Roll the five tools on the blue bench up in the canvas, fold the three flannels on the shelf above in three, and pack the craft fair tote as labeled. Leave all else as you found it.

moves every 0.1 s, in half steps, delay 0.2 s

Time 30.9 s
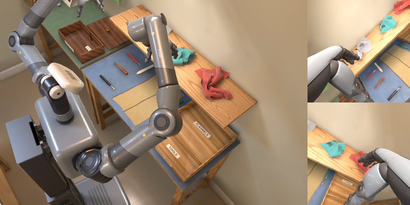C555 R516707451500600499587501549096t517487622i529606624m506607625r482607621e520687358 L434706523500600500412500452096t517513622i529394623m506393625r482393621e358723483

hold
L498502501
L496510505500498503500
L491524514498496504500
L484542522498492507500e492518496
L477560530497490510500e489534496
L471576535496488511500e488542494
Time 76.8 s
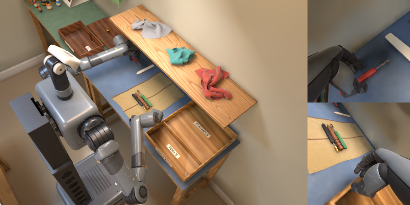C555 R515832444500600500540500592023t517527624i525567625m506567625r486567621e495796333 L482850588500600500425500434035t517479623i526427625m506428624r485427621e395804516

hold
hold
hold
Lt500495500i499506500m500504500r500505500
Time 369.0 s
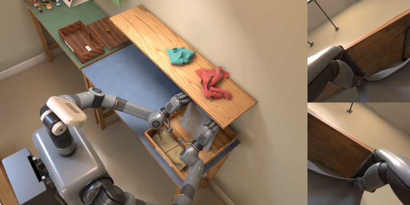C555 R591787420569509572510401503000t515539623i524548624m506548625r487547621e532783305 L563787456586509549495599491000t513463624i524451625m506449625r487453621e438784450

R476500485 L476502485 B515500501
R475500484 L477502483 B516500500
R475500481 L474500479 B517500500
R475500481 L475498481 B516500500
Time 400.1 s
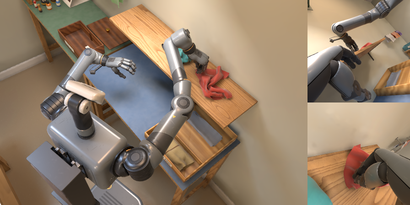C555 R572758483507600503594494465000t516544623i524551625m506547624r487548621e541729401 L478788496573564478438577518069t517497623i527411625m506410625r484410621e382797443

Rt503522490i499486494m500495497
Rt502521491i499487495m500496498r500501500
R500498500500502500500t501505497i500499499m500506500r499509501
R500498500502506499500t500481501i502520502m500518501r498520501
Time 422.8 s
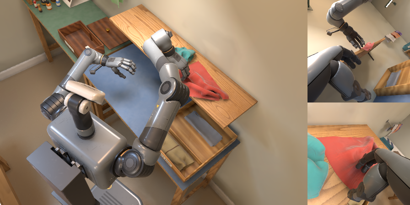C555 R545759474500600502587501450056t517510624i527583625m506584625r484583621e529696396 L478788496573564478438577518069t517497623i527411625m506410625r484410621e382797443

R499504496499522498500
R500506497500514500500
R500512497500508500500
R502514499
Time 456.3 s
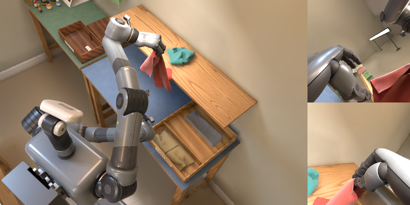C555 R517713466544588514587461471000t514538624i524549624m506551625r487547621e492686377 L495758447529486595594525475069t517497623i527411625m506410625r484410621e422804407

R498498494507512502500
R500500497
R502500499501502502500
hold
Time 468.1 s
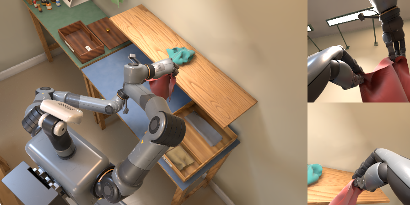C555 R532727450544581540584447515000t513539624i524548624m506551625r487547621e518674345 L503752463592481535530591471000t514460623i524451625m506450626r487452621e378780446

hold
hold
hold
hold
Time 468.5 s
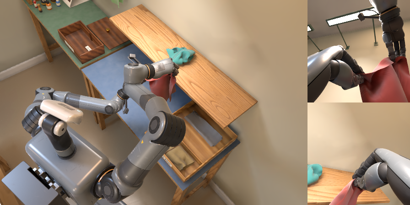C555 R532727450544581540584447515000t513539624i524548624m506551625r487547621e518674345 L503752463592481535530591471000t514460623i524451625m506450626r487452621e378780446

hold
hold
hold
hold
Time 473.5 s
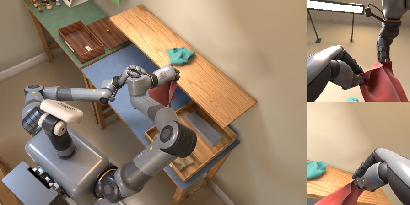C555 R533732446541578547577443528000t513539624i524548624m506551625r487547621e528678337 L501753462600506492493598481000t514460623i524451624m506449626r487452621e365770447

R502514489500490497500e528520484 L496496498503510530500
R504512489499490496500e527522482 L498496497501506532500
R504512489499490496500e521518481 L499496498500504533500
R502512489499488496500 L499494496500500533500
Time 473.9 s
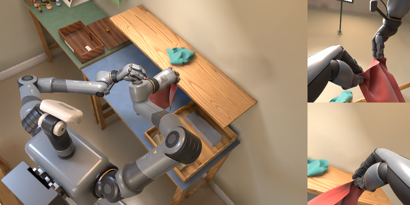C555 R532735444540578549574441533000t513539624i524548624m506552625r487547621e531681335 L500753461596525485473595485000t514460623i524451624m506449626r487452621e362761449

R500512490498490497500 L500494493500498533500
R500512490499490498500e518516484 L500494490499496531500
R500512490500490497500e522522483 L498496494496492531500e527610472
R503512490500490497500e522524483 L494500505496486531500
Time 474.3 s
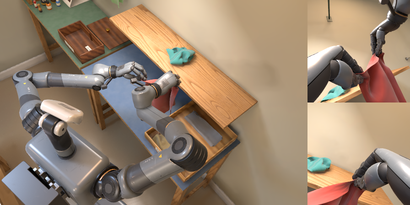C555 R533737442538577551569439540000t513539624i524548624m506552625r487547621e535684331 L500752460587547484451586485000t514459623i524451625m506449626r487452621e360756449

R503512490499490496500e518520484 L499496498498484527500
R502514489499490496500 L498498494499480521500
R499514488500488497500 L497498492501474514500
R499516488499488496500e517524477 L497498490504470509500
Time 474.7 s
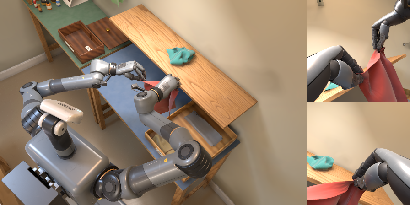C555 R533740440536576554564438545000t513539624i524548624m506552625r487547621e539688327 L499752460576564489435573478000t514459623i524451625m506449626r487452621e365772445

R500518487499488496500e520528477 L497498490505468506500
R503518488499488496500e519528475 L498500491505468506500
R502516489499486496500e516526475 L498498491506468505500
R499518488499486496500e516528475 L497498490506468505500t507470485
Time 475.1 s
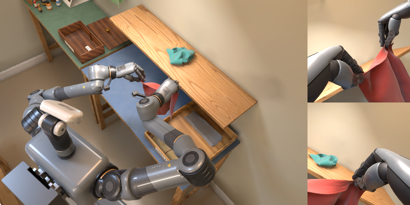C555 R533744437533575557557436551000t513539624i524548624m506552625r487547621e544694321 L498753458570571508436567463000t514459623i524450625m506449626r487452621e374785441

R499518488499488496500e515528476 L496498491506468505500
R499518488499488496500e512528476 L497500492506468505500
R499518488499486496500 L498500491505468506500
R499518488499486496500 L498500491505468506500
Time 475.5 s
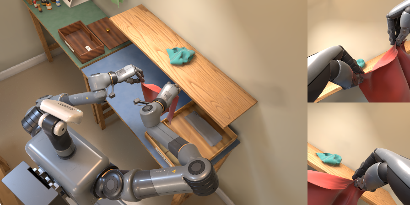C555 R533748435530575559550435557000t513539624i524548624m506552625r487547621e547700316 L497753457563573527444567451000t514459623i524450625m506449626r487452621e383790439

R500518490500488497500 L498498491506472505500
R498516491499490498500 L500498493505474504500
R500510493499492498500 L499500496502480503500
R498508494499494498500 L498502497502486503500
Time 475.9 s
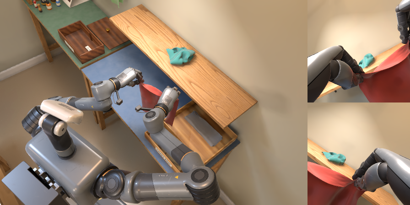C555 R532751433527574562543433561000t513539624i524547624m506552625r487547621e548704311 L496753456553574542453567443000t514459623i524450625m506450626r487452621e392790440

L499500498501492502500
hold
hold
hold
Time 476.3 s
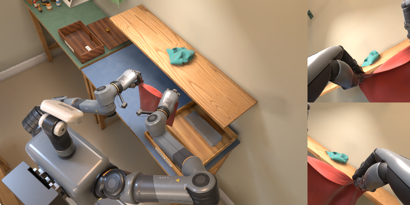C555 R532753432525574562540433563000t512539624i524547624m506552625r487547621e548705310 L496753456548574548457567439000t514459623i524450625m506450626r487452621e396790440

R500500500
hold
hold
hold
hold
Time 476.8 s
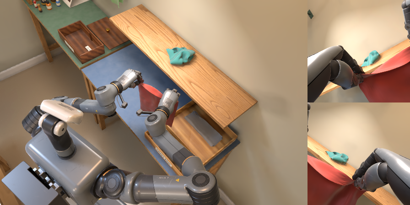C555 R532753432525574562540433563000t512539624i524547624m506552625r487547621e548705310 L496753456548574548457567439000t514459623i524450625m506450626r487452621e396790440

hold
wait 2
B500500495
B500500481
B500500462
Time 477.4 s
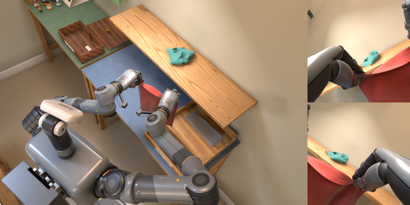C555 R532753432525574562540434563000t512539624i524547624m506552625r487547621e548705310 L496753456548574548457567439000t514459623i524450625m506450626r487452621e396790440

R502500496 L502500496 B500500446
R505500494 L505500494 B500500437
B500500434
B500500438
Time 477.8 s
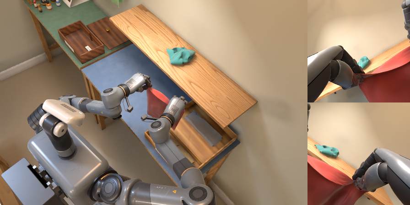C555 R542753419532574559547434558000t513539624i524548624m506552625r487547621e545705299 L509753447553574542451567444000t514459623i524450625m506450626r487452621e405790443

B500500447
B500500463
B500500481
R498500504 L498500504
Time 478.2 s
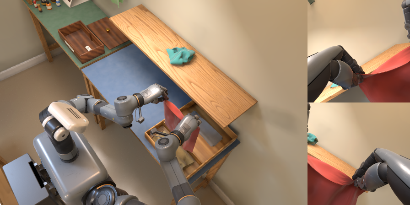C555 R555753397542574553556433549000t513539624i524548624m506552625r487547621e536705277 L527753430559574532442567454000t514459623i524450625m506450626r487452621e425790445

R496500505 L496500505
hold
hold
hold
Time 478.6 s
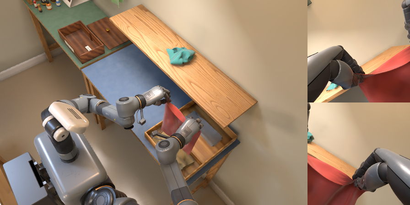C555 R556753395543574552557434548000t513539624i524548624m506552625r487547621e534705274 L529753429560574531441567455000t514459623i524450625m506450626r487452621e429790445

hold
hold
hold
hold
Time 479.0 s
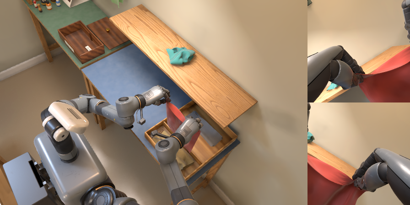C555 R556753395543574552557434548000t513539624i524548624m506552625r487547621e534705274 L529753429560574531441567455000t514459623i524450625m506450626r487452621e428790445

hold
hold
hold
hold
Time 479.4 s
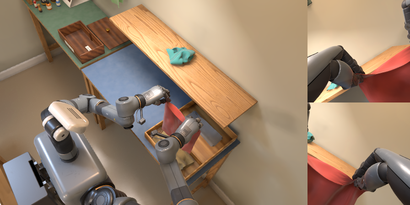C555 R555753395543574552557434548000t513539624i524548624m506552625r487547621e534705274 L528753429560574531441567455000t514459623i524450625m506450626r487452621e428790445

hold
hold
hold
hold
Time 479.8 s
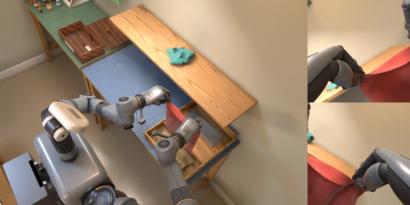C555 R556753395543574552557434548000t513539624i524548624m506552625r487547621e534705274 L529753429560574531441567455000t514459623i524450625m506450626r487452621e428790445

hold
hold
hold
hold
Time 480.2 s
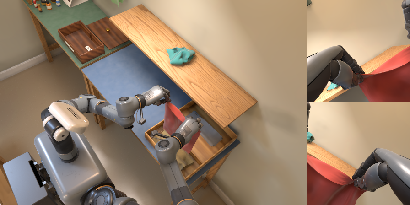C555 R556753395543574552557434548000t513539624i524548624m506552625r487547621e534705274 L529753429560574531441567455000t514459623i524450625m506450626r487452621e428790445

hold
hold
hold
hold
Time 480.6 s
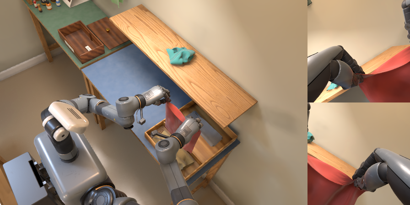C555 R556753395543574552557434548000t513539624i524548624m506552625r487547621e534705274 L529753429560574531441567455000t514459623i524450625m506450626r487452621e428790445

hold
hold
hold
hold
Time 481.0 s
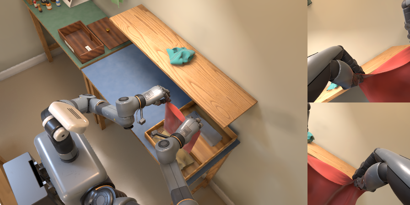C555 R556753395543574552557434548000t513539624i524548624m506552625r487547621e534705274 L529753429560574531441567455000t514459623i524450625m506450626r487452621e428790445

hold
hold
hold
hold
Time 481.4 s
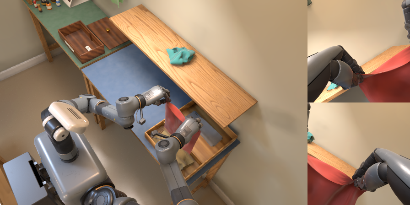C555 R556753395543574552557434548000t513539624i524548624m506552625r487547621e534705274 L529753429560574531441567455000t514459623i524450625m506450626r487452621e428790445

hold
hold
hold
hold
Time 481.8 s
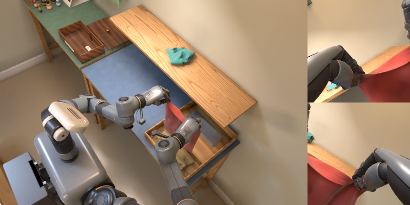C555 R556753395543574552557434548000t513539624i524548624m506552625r487547621e534705274 L529753429560574531441567455000t514459623i524450625m506450626r487452621e428790445

hold
hold
hold
hold
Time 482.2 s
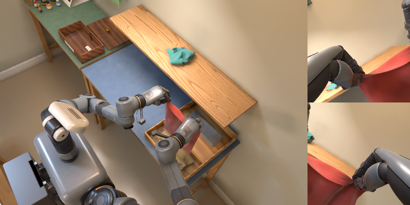C555 R556753395543574552557434548000t513539624i524548624m506552625r487547621e534705274 L529753429560574531441567455000t514459623i524450625m506450626r487452621e428790445

R504504502502500499500 L502504503502500499500
R509510506503500498500 L508510507502500496500
R514516509504500495500 L513516510504500495500
R518520511504500495500 L516520515504500495500
R520524513505500494500 L519524518505500494500
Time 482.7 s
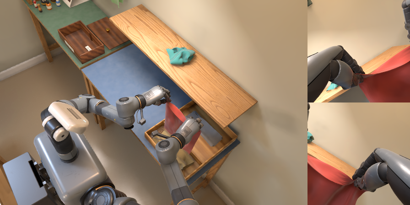C555 R556754396544573552557432547000t513539624i524548624m506552625r487547621e535705275 L529754430561573532442568456000t514459623i524450625m506450626r487452621e427791445

R522524513507502492500 L520526517504500492500
R522524513507502492500e520526520 L519524515504502492500
R522524513505500494500 L518524517505502494500
R521524511506500495500 L519524518505500494500
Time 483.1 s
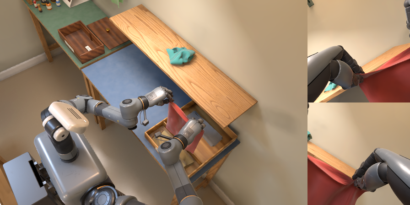C555 R561758398547569555554428544000t513539624i524548624m506552625r487547621e538708280 L533758433564569534445572458000t514459623i524450625m506450626r487452621e423792444

R521522511505500494500 L518524517504500492500
R521522511507502492500 L518524517504500492500
R521522511507502492500 L518522517505500494500
R523524510505500494500 L518524517505500494500e493500500
